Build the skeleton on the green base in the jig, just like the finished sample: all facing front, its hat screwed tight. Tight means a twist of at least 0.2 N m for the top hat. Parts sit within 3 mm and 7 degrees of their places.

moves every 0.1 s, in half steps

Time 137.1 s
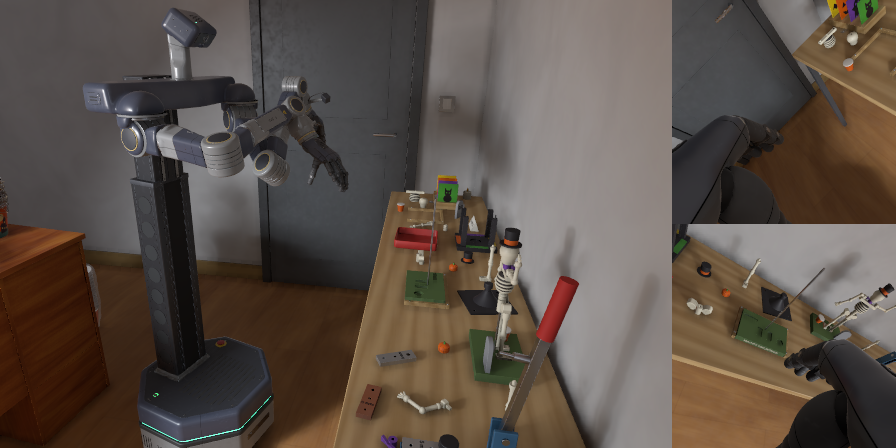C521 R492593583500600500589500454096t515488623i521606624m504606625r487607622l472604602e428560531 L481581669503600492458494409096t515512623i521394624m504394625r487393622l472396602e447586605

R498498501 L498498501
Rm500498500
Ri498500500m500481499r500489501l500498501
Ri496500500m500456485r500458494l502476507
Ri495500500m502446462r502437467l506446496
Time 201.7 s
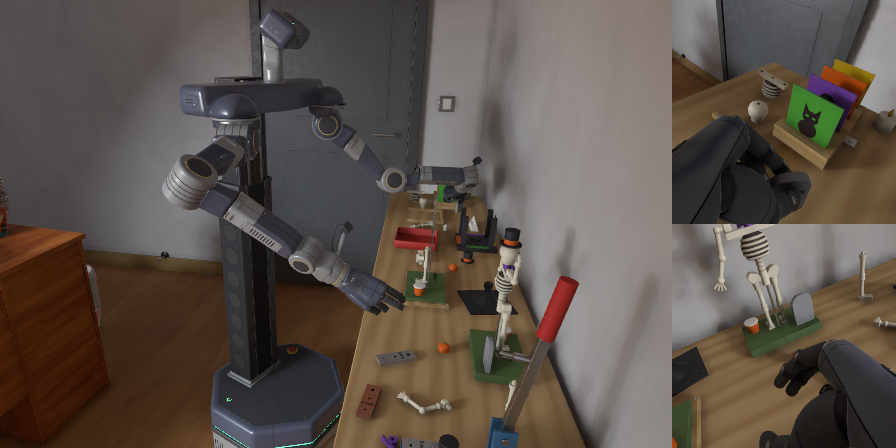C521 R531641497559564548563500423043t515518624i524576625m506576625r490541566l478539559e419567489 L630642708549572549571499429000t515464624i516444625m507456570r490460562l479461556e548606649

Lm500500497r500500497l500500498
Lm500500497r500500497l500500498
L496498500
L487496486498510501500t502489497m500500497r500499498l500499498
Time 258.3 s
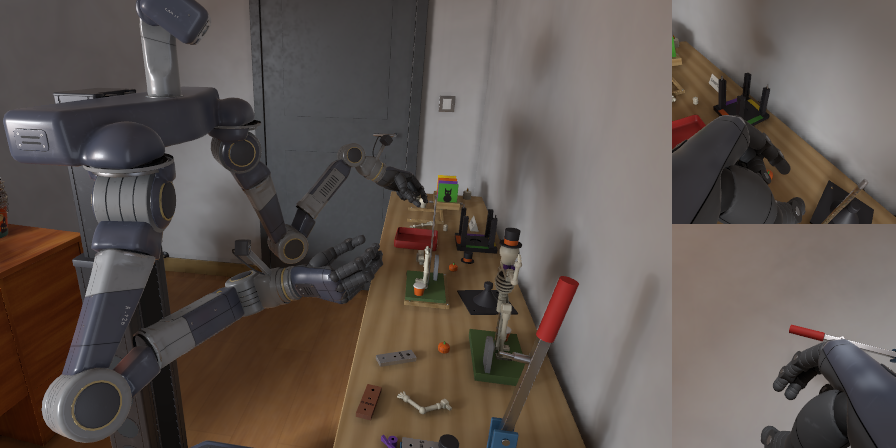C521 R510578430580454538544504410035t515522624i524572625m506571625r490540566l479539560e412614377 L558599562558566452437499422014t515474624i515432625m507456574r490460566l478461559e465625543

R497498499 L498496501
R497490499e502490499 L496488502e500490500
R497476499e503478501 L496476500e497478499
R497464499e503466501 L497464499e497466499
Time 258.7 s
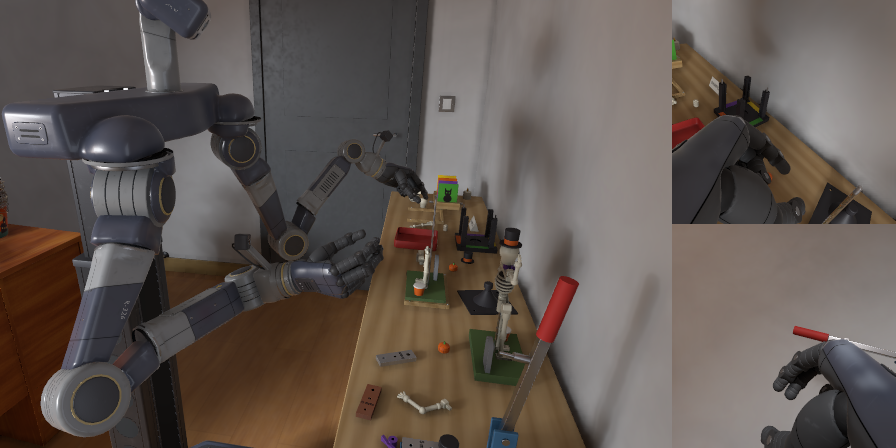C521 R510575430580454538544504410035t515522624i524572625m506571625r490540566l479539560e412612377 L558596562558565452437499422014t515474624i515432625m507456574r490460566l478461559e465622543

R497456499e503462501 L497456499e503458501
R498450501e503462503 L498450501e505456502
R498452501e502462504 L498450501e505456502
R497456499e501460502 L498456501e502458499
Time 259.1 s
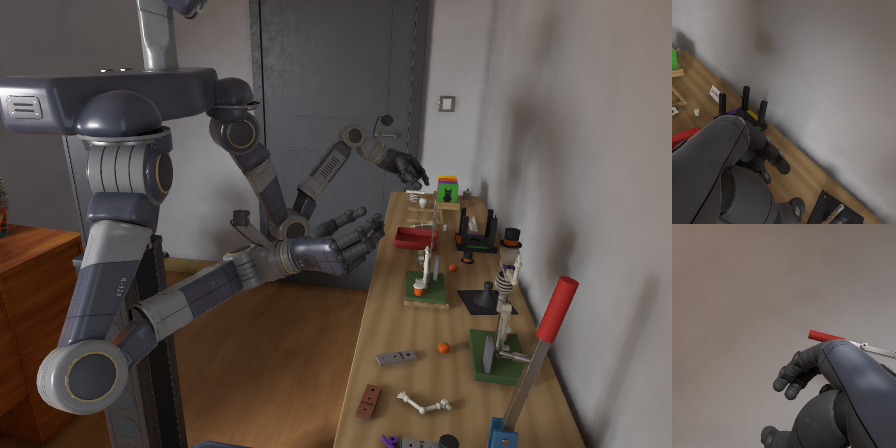C521 R510564430580454538544504410035t515522624i524572625m506571625r490540566l479539560e412603377 L558585562558566452437499422014t515474624i515432625m507456574r490460566l478461559e466613544

R497460499e500460500 L497458499e499460498
R496460500e500460500 L497458499e498460501
R496460500e501460502 L497458499e498460501
R497460499e501460502 L498460501e499460498
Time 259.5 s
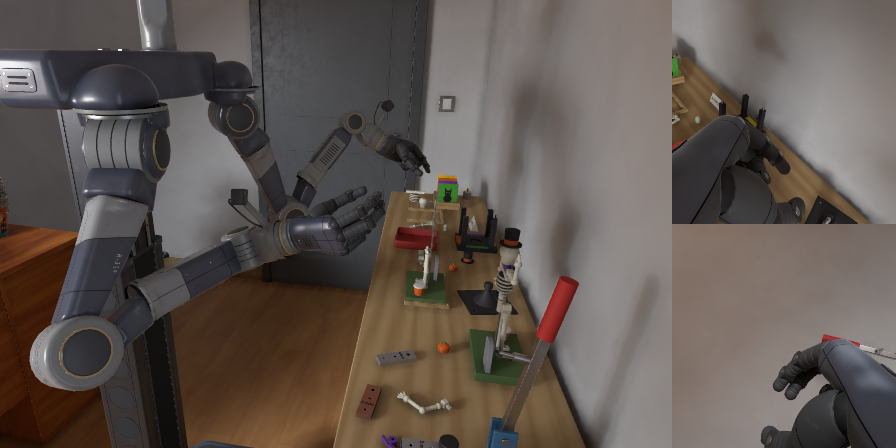C521 R509555430580454538544504410035t515522624i524572625m506571625r490540566l479539560e412594377 L558576562558566452437499422014t515474624i515432625m507456574r490460566l478461559e466604544

R498458501e503460501 L498458501e500460500
R498460501e503460501 L497460499e499460498
R497460499e501460502 L497458499e499460498
R497460499e500460500 L497458499e500460500
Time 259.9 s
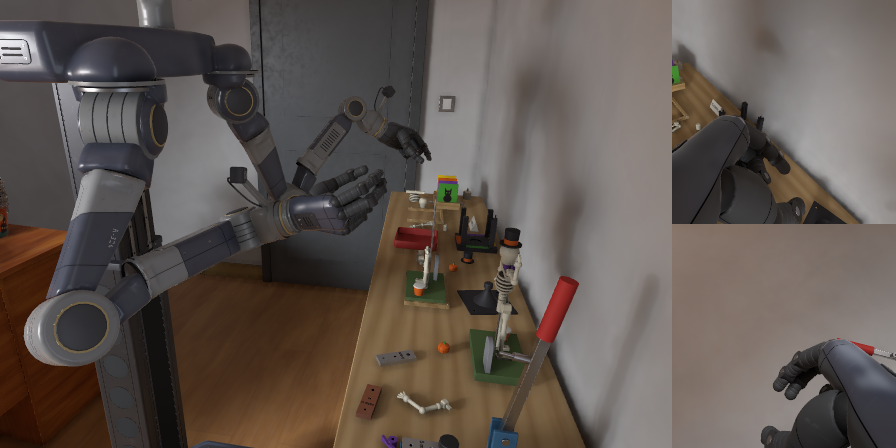C521 R510546430580454538544504410035t515522624i524572625m506571625r490540566l479539560e412585377 L558567562558566452437499422014t515474624i515432625m507456574r490460566l478461559e466595544

R497460499e500460500 L497460499e500460500
R497466499e500460500 L498466501e495464498
R497478499e500466500 L498478501e491470495
L497490499
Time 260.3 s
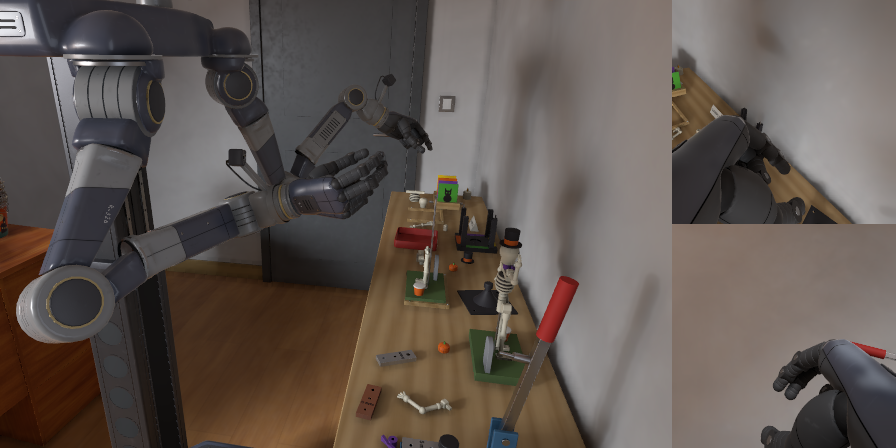C521 R510540430580454538544504410035t515522624i524572625m506571625r490540566l479539560e412576377 L558561562558566452437499422014t515474624i515432625m507456574r490460566l478461559e465587543

L497498499
hold
hold
hold
hold
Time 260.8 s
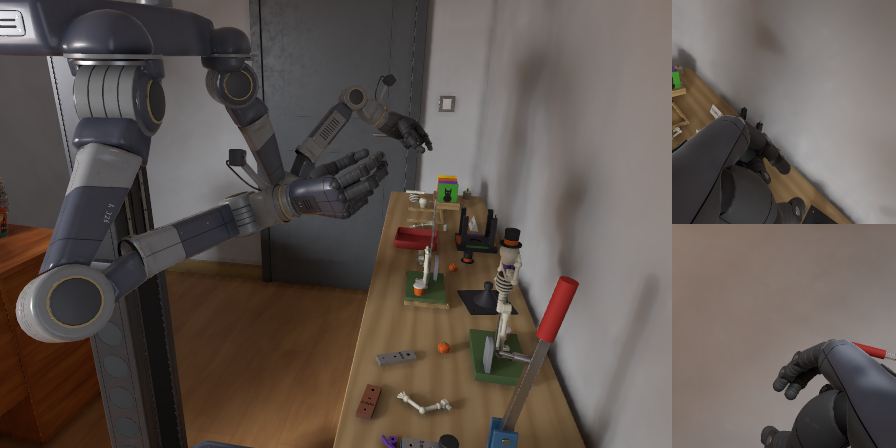C521 R510540430580454538544504410035t515522624i524572625m506571625r490540566l479539560e412576377 L558561562558566452437499422014t515474624i515432625m507456574r490460566l478461559e465587543

B501503501
B502508502
B504513504
B505518506
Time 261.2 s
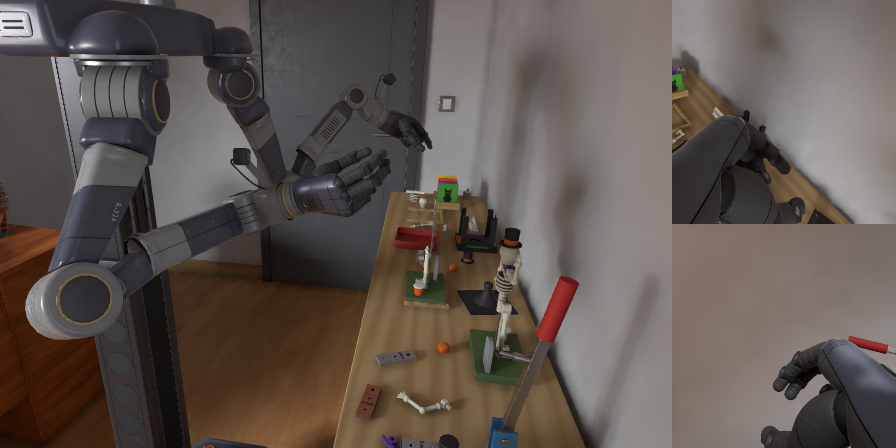C521 R512540434580454539545504411035t515522624i524572625m506571625r490540566l479539560e414576380 L559561567559566453438500422014t515474624i515432625m507456574r490460566l478461559e466587546

B506524508
R499498507 B508529509
B509534511
B510538512
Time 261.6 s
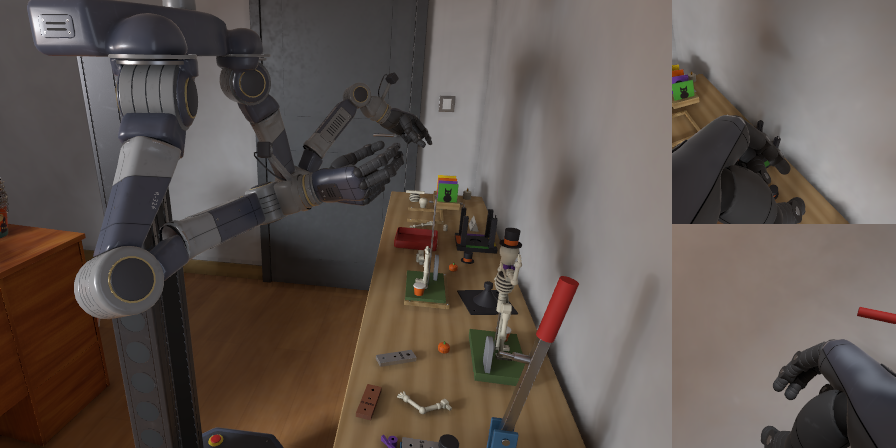C521 R519540450579454541548504412035t515522624i524572625m506571625r490540566l479539560e422576392 L563561584560566454440499420014t515474624i515432625m507456574r490460566l478461559e470587560

B511543513
B512547515
B513550517
B514554517
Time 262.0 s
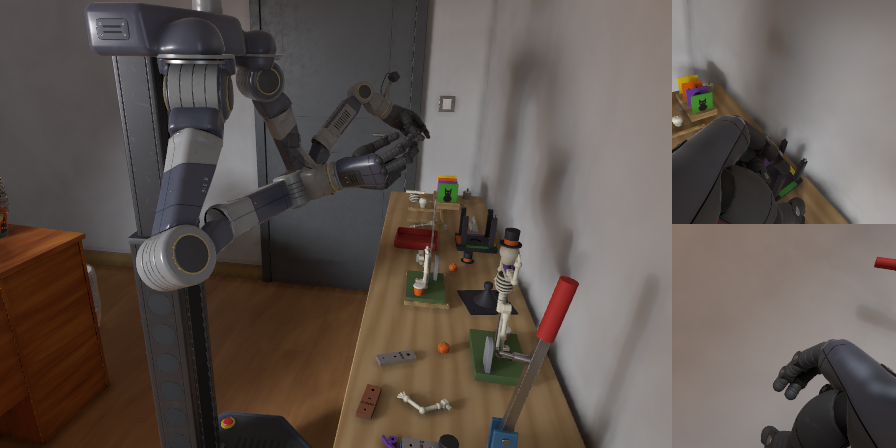C521 R530540476577454545552504415035t515522624i524572625m506571625r490540566l479539560e435576412 L567561612562566457444499417014t515474624i515432625m507456574r490460566l478461559e475587582

B515557518
B515560519
B516562520
B516564520
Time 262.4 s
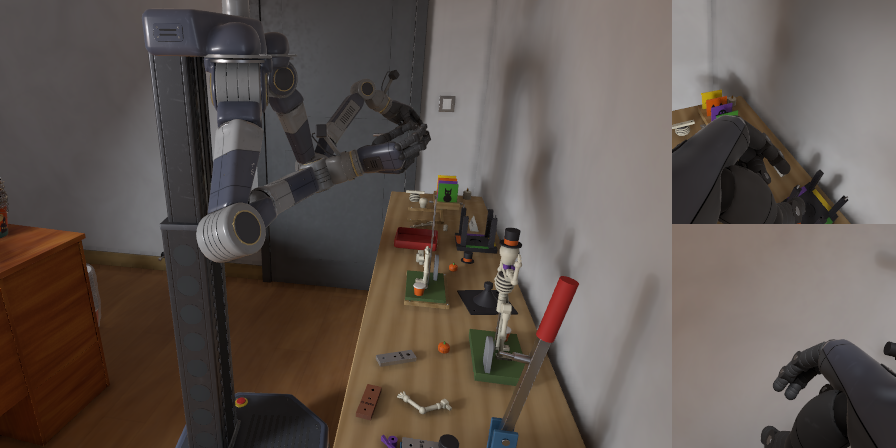C521 R542540509574454549557504418035t515522624i524572625m506571625r490540566l479539560e451576439 L570561647565566461449499414014t515474624i515432625m507456574r490460566l478461559e480587611

B517565521
B517567521
B517568522
B517568522
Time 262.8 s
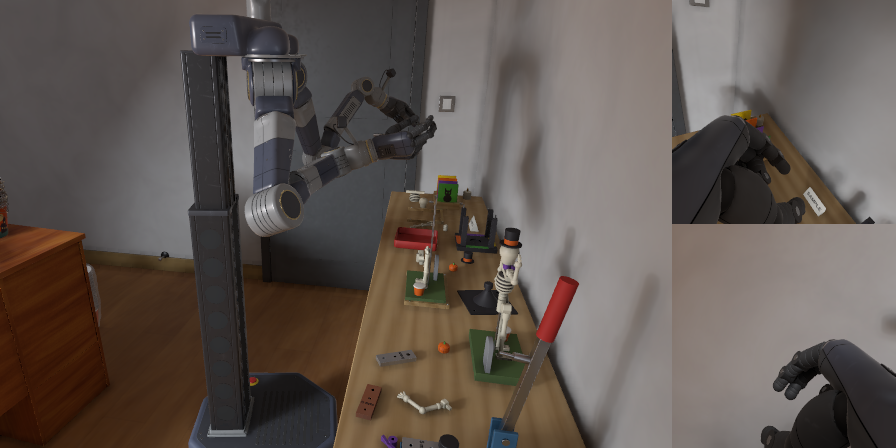C521 R552540546570454554562504422035t515522624i524572625m506571625r490540566l479539560e466576470 L572561686567566465455499411014t515474624i515432625m507456574r490460566l478461559e484587643

B517567522
B517566521
B517565521
B516564520
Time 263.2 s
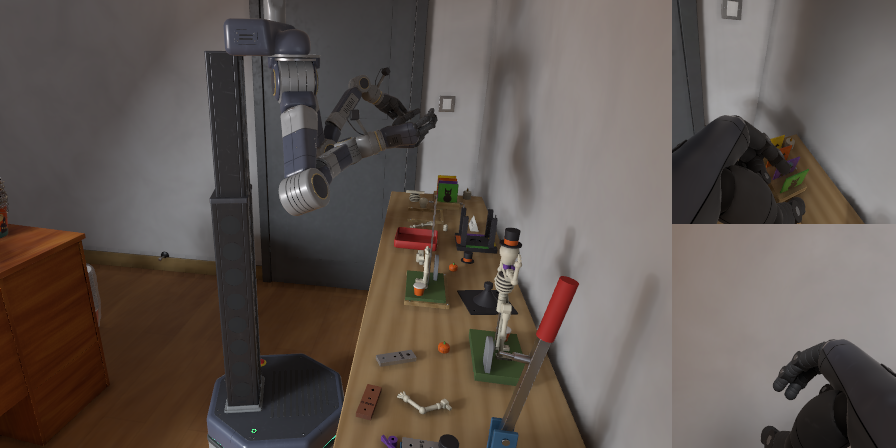C521 R560540583567454559567504426035t515522624i524572625m506571625r490540566l479539560e479576501 L570561724569566470461499408014t515474624i515432625m507456574r490460566l478461559e486587676

B516562520
B515560519
B515557518
B514554517
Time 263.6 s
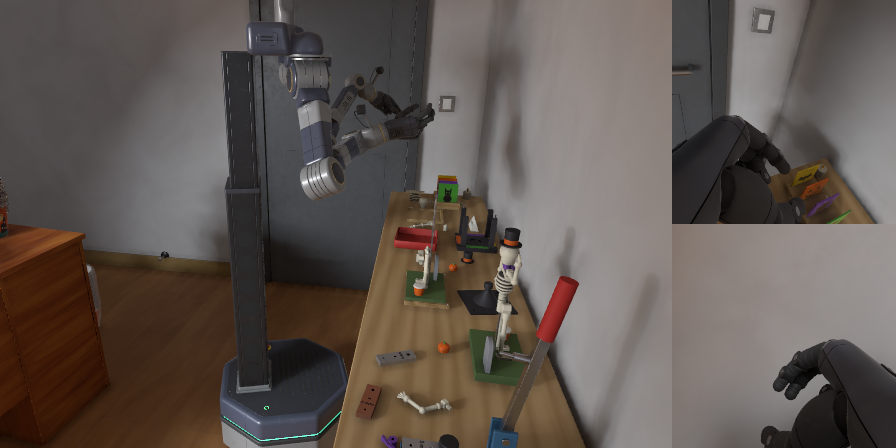C521 R565540617563454562572504430035t515522624i524572625m506571625r490540566l479539560e489576531 L567561758571565474466499406014t515474624i515432625m507456574r490460566l478461559e485587705

B513550516
B512546515
B511542513
B510538512
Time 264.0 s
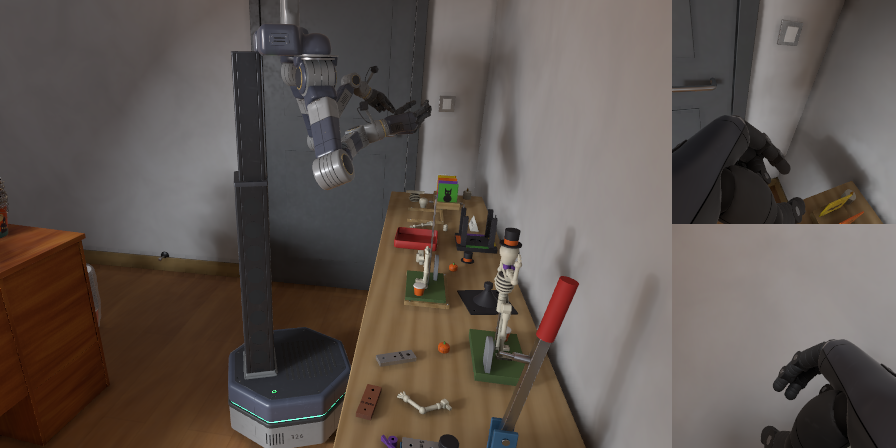C521 R568540643560454565575504433035t515522624i524572625m506571625r490540566l479539560e496576554 L563561784572566477470499405014t515474624i515432625m507456574r490460566l478461559e484587728

B509533511
B507528509
B506523507
B505518506
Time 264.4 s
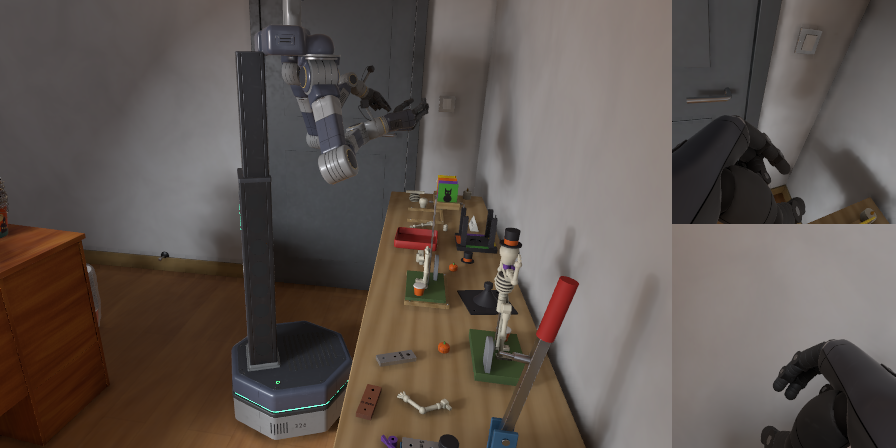C521 R568540658559454567576504435035t515522624i524572625m506571625r490540566l479539560e499576569 L560561799573565479473499404014t515474624i515432625m507456574r490460566l478461559e482587743

B504513504
B502508502
hold
hold
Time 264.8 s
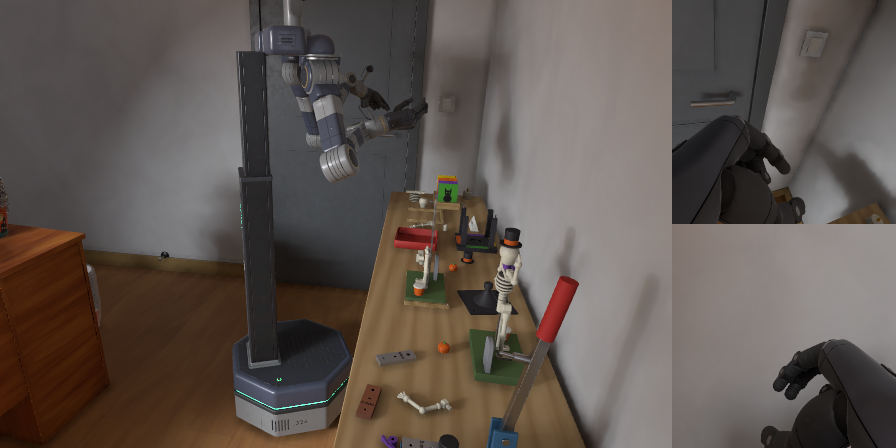C521 R569540662558454567577504436035t515522624i524572625m506571625r490540566l479539560e500576573 L560561802573566479473499404014t515474624i515432625m507456574r490460566l478461559e482587747

hold
hold
hold
hold
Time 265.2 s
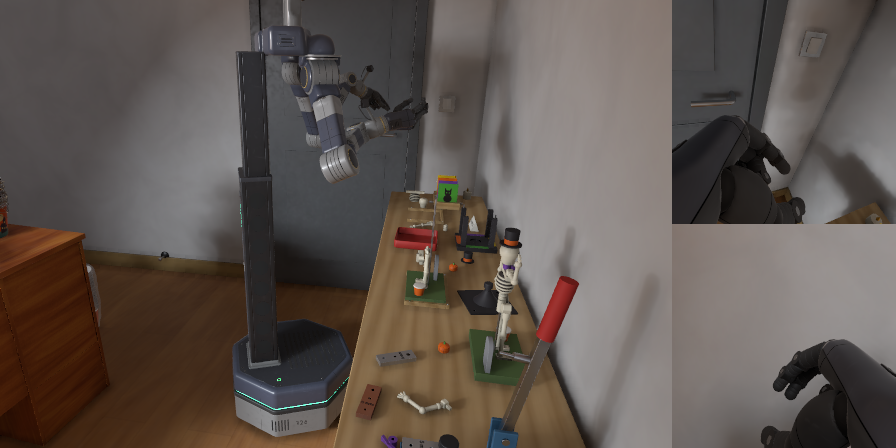C521 R569540661558454567577504436035t515522624i524572625m506571625r490540566l479539560e500576573 L560561802573566479474499404014t515474624i515432625m507456574r490460566l478461559e482587747

R496510495503506507500
R492522488508512516500
R492528484510516522500e493518523
R493532481512520525500e505518526
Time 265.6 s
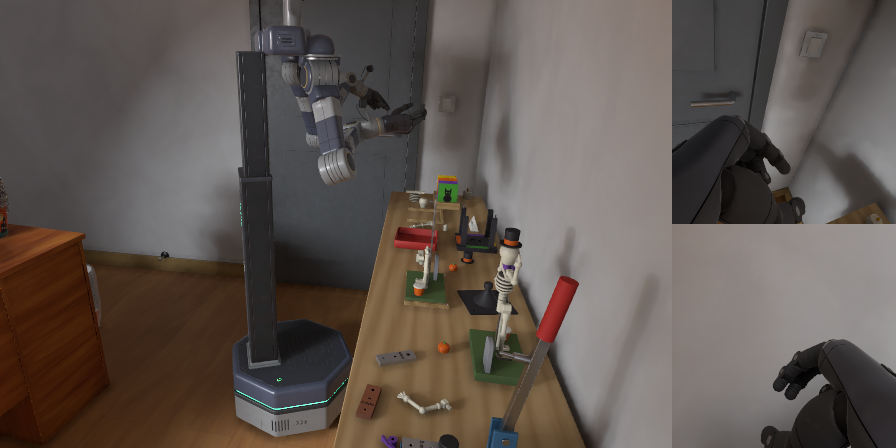C521 R568546658570459558569517429035t515522624i524572625m506571625r490540566l479539560e499578576 L560561802573566479473499404014t515474624i515432625m507456574r490460566l478461559e482587747

R492536484513520527500e515516528
R492536484513520527500e518514529
R494534483511520528500e519514531
R493536481511520528500e515516533
